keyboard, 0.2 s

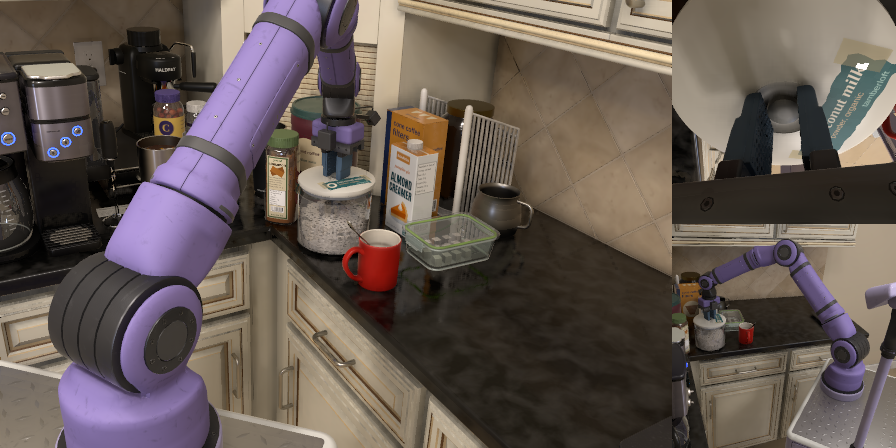R 22 478 1278, 1 100 0, 81 -1 -58, 22. Camera 641, 2 42 91, 100 -4 0

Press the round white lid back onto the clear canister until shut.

> a1 f5 x22
